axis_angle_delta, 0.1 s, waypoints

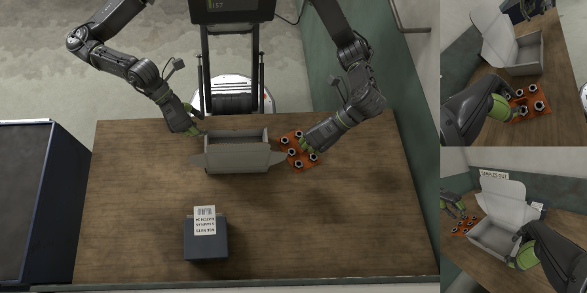R 471 -105 972, -11 57 -81, 99 17 -1, 22, tips 15 22 124, 15 72 125, 6 44 74, -10 40 66, -21 39 60. L 513 213 913, -11 -10 -99, -54 84 -3, 10, tips 15 -29 124, 15 -64 125, 6 -44 74, -10 -40 66, -22 -39 59. Base. Camera 888 -31 1774, -39 -3 -92, 2 100 -4

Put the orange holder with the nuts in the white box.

right position: 0.0 0.0 0.0; rotation: -0.15 0.71 0.68 0.8; gripper: 2.1; thumb: 0.1 0.0 0.0; index: 0.0 -0.1 0.0; middle: 0.0 0.0 0.0; ring: 0.0 0.1 -0.1; little: 0.1 0.0 0.0
left position: -0.5 -1.0 -0.2; rotation: 0.45 -0.53 -0.72 12.3; gripper: 1.0; thumb: 0.0 0.0 0.0; index: 0.0 0.0 -0.1; middle: 0.0 0.0 0.0; ring: 0.0 0.0 -0.2; little: 0.0 0.0 -0.1
base: 0.0 0.0 0.0
